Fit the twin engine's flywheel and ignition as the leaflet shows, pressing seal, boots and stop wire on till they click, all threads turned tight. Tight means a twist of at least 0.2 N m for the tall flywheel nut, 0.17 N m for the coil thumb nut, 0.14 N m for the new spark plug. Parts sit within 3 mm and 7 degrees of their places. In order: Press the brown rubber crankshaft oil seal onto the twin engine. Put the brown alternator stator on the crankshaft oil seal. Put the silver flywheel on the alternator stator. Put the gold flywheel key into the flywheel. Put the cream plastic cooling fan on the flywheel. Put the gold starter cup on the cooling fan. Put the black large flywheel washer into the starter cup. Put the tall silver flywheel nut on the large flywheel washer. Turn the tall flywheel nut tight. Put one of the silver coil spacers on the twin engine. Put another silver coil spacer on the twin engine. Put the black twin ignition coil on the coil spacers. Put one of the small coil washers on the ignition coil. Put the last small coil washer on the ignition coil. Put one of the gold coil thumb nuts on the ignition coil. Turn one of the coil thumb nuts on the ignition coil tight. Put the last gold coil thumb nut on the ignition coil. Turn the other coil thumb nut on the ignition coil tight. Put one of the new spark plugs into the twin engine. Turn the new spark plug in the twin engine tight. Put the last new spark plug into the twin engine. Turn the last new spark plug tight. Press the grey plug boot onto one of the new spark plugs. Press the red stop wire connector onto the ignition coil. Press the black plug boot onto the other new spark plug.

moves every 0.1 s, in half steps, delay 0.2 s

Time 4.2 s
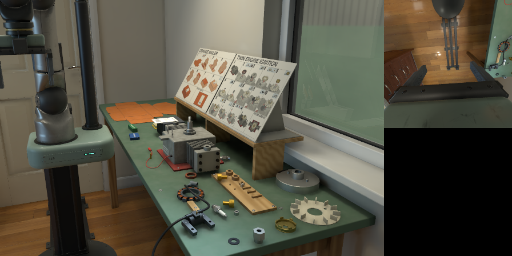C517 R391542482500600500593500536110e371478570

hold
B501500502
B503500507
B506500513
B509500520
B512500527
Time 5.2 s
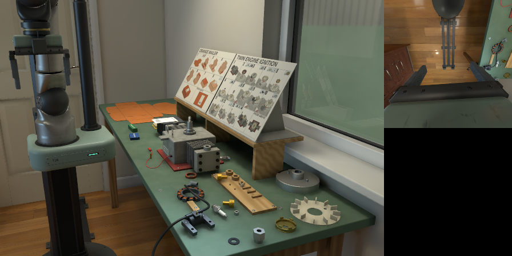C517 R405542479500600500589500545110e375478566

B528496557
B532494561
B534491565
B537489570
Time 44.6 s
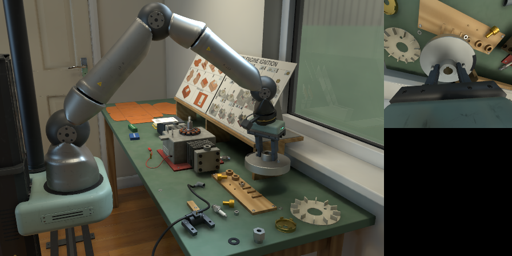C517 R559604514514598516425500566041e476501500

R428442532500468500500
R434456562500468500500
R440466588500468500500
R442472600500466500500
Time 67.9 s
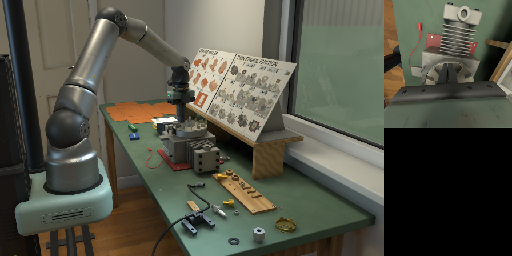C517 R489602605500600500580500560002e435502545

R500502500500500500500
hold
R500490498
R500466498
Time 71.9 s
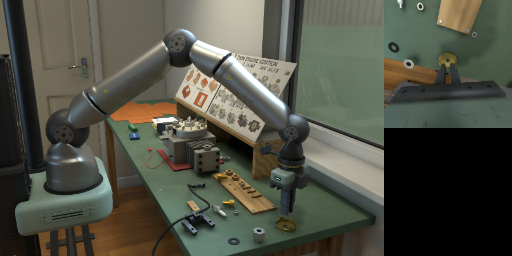C517 R564625462500600500573500568011e493518490

R500500500500500500518
hold
hold
hold
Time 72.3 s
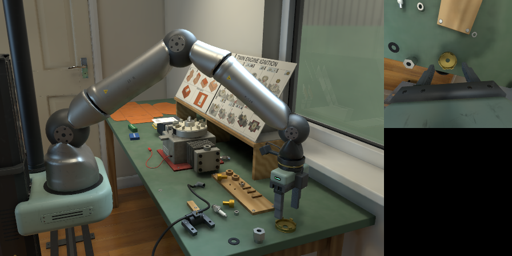C517 R564625462500600500573500568068e493518490

hold
R500510500
R500532500500504500500
R500548500
R500548500500504500500
R500532500
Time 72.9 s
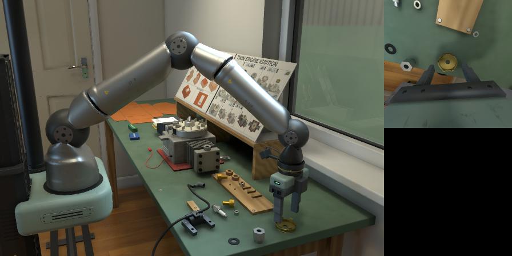C517 R564630462500600500575500567068e494520490

R500516500
hold
hold
R500498502500500500474
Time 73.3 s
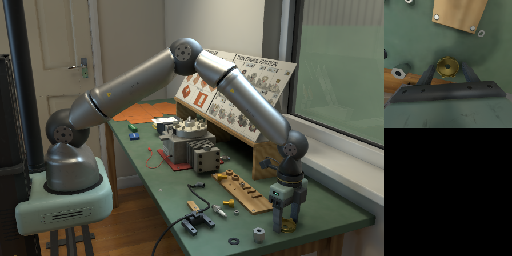C517 R564636462500600500575500566068e496524489

hold
hold
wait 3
R500474500
R498448504
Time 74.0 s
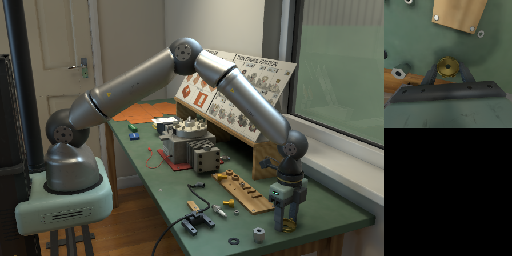C517 R564636462500600500575500566054e496523489

R486438522
R474442544500498500500
R464442568500496500500
R456442586500496500500e444444552
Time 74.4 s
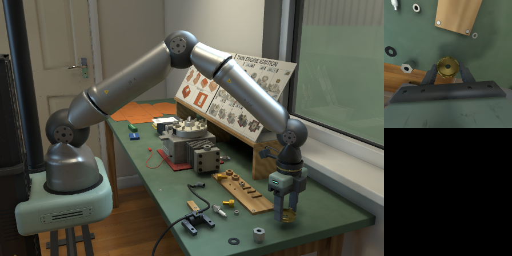C517 R563627464500600500575500566054e492518491

R450446594500496500500
R450450598500496502500
R450458600500496502500
R448468604500496502500
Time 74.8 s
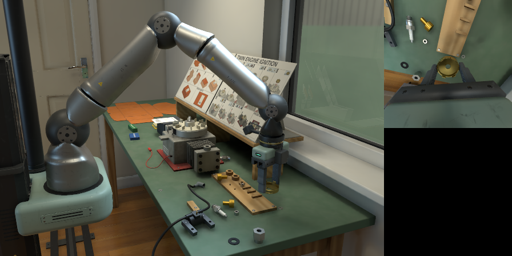C517 R554614482501600500573499568054e480505501

R448472604500496500500
R448474604500496500500
R448474604500496502500
R448474606500496502500
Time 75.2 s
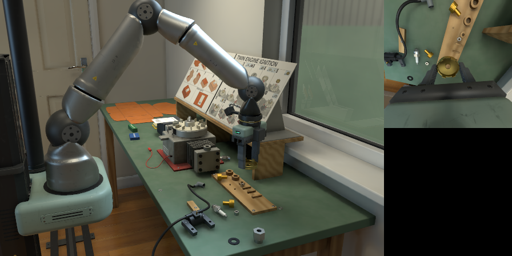C517 R542606504501600500571500570054e467497509

R448474606502496500500
R448474606502496500500
R450474604500496500500
R450474606500496500500
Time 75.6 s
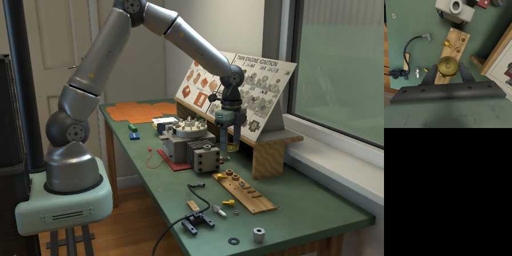C517 R530600528501600500569500572054e455492515

R448474606500494502500
R448474604
R448474604500496500500
R448474606
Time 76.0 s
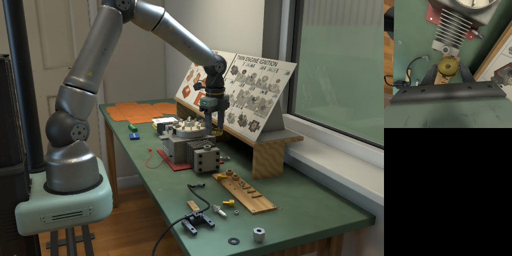C517 R519595551500600500566500575054e447490520

R450474606500496500500
R450476604500494500500e476510538
R450478602e478514538
R454484594502496500500e484516536
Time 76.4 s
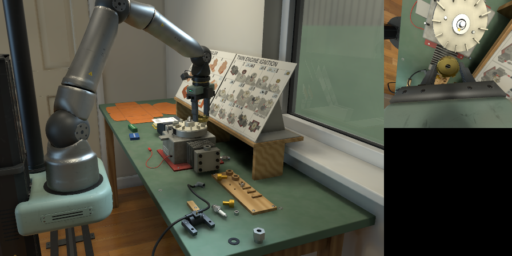C517 R507589574500600499565500576054e441491526

R472508558
R488530526
R496526506
hold
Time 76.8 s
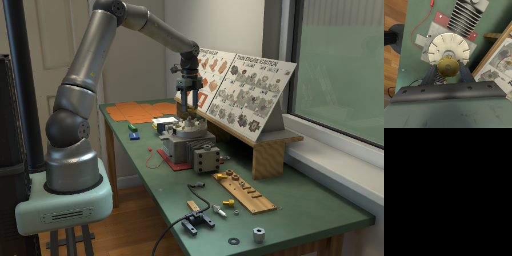C517 R498587593501600500562500578054e437494534

hold
hold
hold
hold
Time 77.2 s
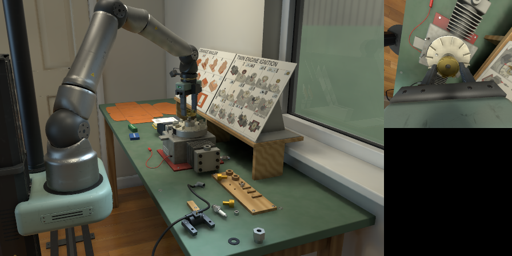C517 R497590593500600500562500578054e438495535

R502500500
R502502500
R502506500
R500508500
R500510500
R500512500
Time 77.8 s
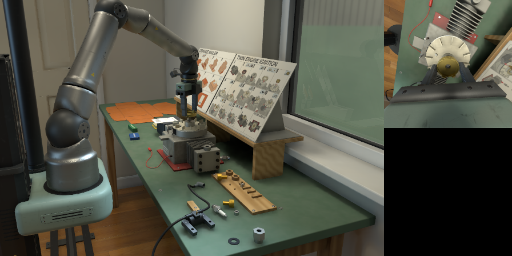C517 R497591593500600500562500578054e438495535

R500512500
R500510500
R500510500
R500512500
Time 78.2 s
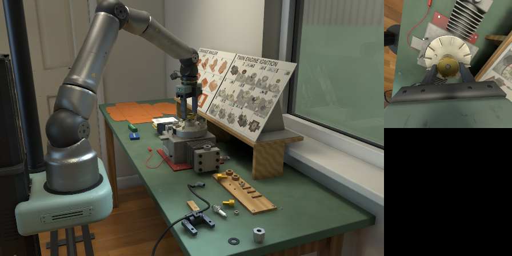C517 R497593594500600500562500578054e438496536

R500512500
R500510500
R500508500
hold
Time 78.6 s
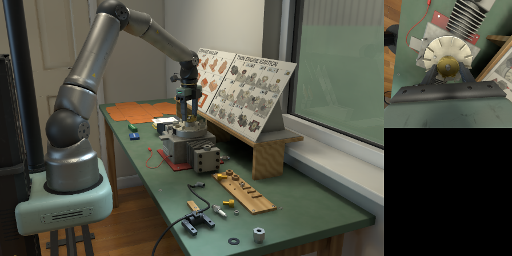C517 R497596594500600500562500578054e439497537

hold
R500502500500500500510
R500502500500500500508
hold
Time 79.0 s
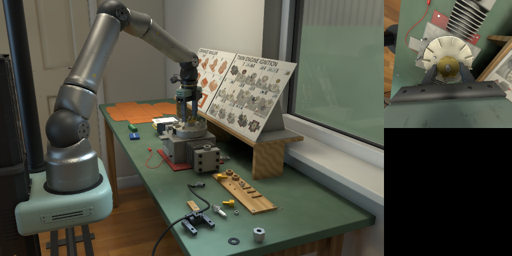C517 R497596594500600500562500578054e439497537

hold
R500490498
R500468498
R504456482
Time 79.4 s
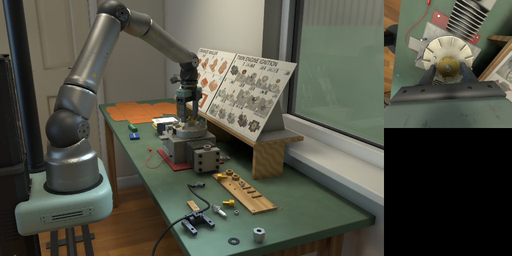C517 R497596593500600500562500578062e439497538

R514470446500500502500
R522486412502500504500
R526494394504500506500
R526498386504500506500
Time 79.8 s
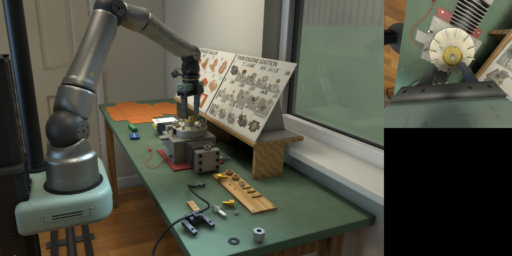C517 R500590585499600500562500578062e438493532

R526504384504500504500
R524508384504500504500
R524516386504500506500
R524524386502500506500
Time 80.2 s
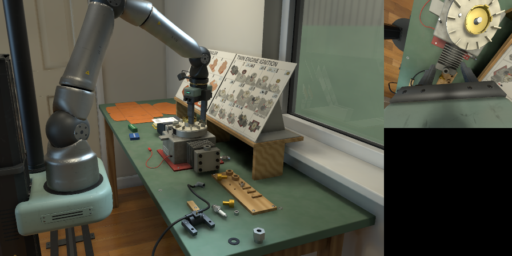C517 R505590560496600504562499578062e440487519

R524528386502500504500
R522530386504500504500
R522530386504502506500
R522530386502502506500
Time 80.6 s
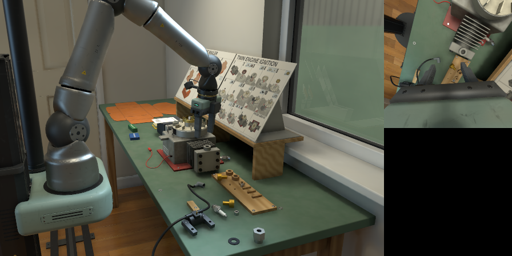C517 R511595535492599507562500578062e443485511

R522530388502500504500
R522532388504500504500
R522532386504500504500
R522530386502500504500e552522478
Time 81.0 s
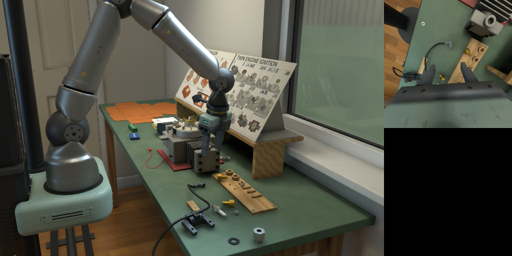C517 R516602510488599510562500578062e451486505

R522530388502500504500e556528476
R522530388504500506500
R522530384504500506500
R522530386504500504500
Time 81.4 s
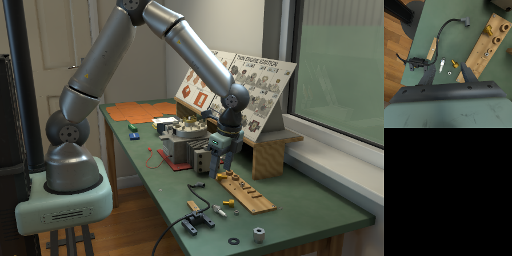C517 R521609485484598512562500578062e463491499

R522532388502500504500
R522532388502500504500
R520532392504500504500
R514536412
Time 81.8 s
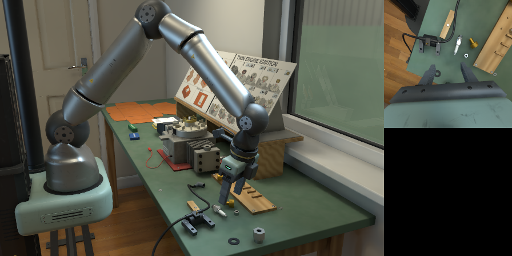C517 R526615460480597515562500578062e476500489

R504544456
R496540492500500500500
R494522502
R498506500
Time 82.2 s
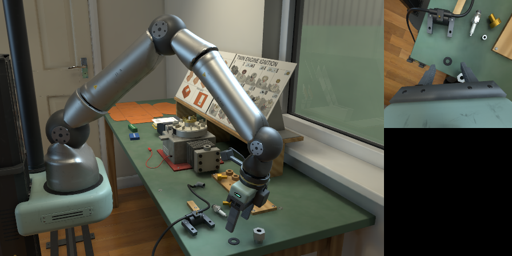C517 R528624445479596517562500578062e486509478

hold
hold
R496522504500500500480
R490544508
R490548510
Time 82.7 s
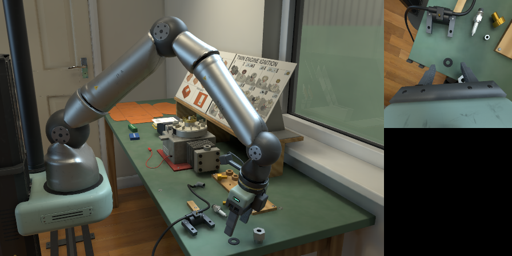C517 R528626445479596517562500578062e486510478

R492538508
R496522502
hold
R500500500
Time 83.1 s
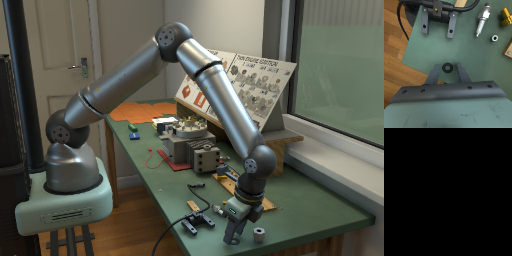C517 R526635447479596517562500578042e490514477

hold
R500500500498500500496
hold
R500500500500500500496
hold
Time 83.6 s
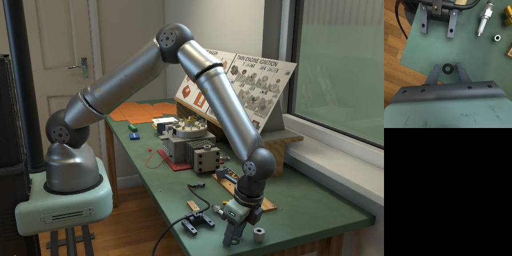C517 R526636447479596517562500578038e490514477

R500500500500500500496
hold
R500500500500500500496
hold
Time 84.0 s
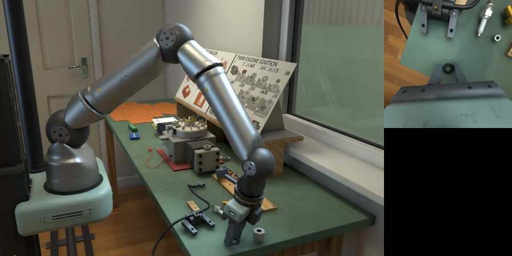C517 R526636447479596517562500578030e490514477

R500500500500500500496
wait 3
R506476496
R508452496
R502442512500498500500
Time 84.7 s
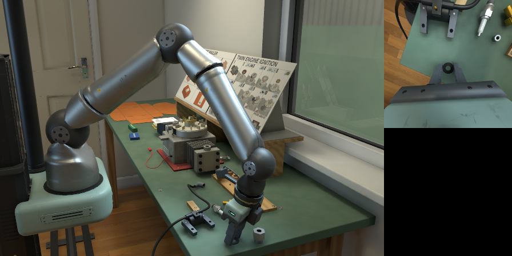C517 R526636447479596517562500578028e490514478

R492444536500496500500e470464532
R480444566500492500500
R470444586500490502500
R468448596500488502500
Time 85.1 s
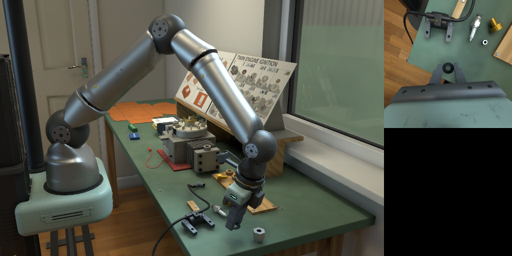C517 R526624450479596516561500579028e484508481

R472456600500488500500
R476464604502490500500
R478468608502490502500
R480472610500488502500
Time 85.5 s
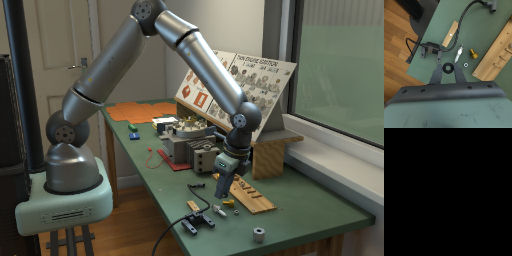C517 R520613470478596514554500584028e472496492

R480474612500488500500
R480476610500490500500
R480476608500490500500
R480476610502488500500
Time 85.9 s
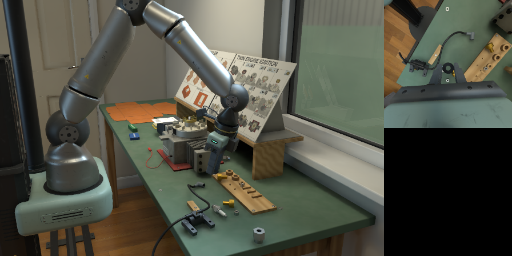C517 R515607495476596512547500588028e461491499

R480476612502490500500
R480474612500490500500
R480474610500488502500
R482476610502488500500
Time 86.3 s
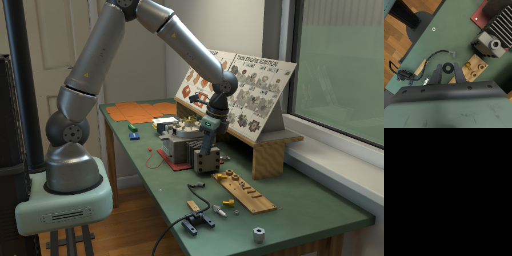C517 R510601519475596511540500592028e454488505

R480478610502490500500
R480476610500490500500e488508540
R480474610500488500500
R480474610500488500500
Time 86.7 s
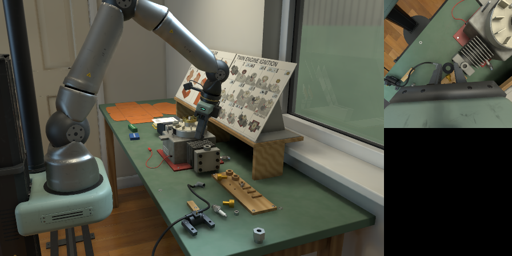C517 R505596543475596508532500595028e450488512

R480476610502490500500
R482476612502490500500
R480476610500490500500
R480480606500490500500
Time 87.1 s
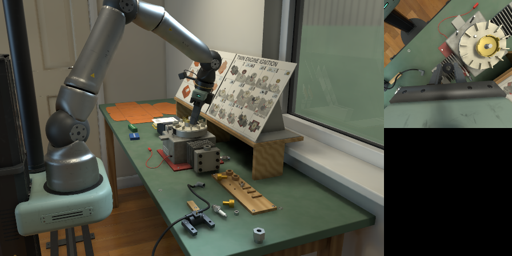C517 R501590568474596506524500597028e449491521

R484488594502490500500
R490510560
R496530524500498500500
R500524504
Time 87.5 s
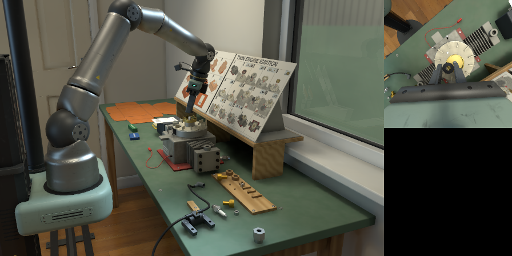C517 R496586591473596504516500599028e450497531

hold
hold
hold
hold
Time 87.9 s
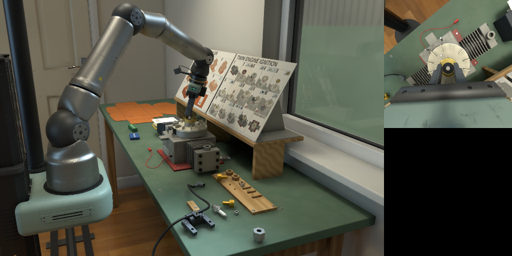C517 R496590594473596504515500599028e451499534

R502502500
hold
R502504500502500500500
R502508498
R500512498
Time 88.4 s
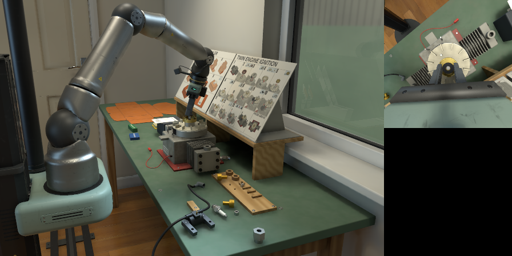C517 R496590594473596504515500599028e451499534

R498512500
hold
R500502500
hold
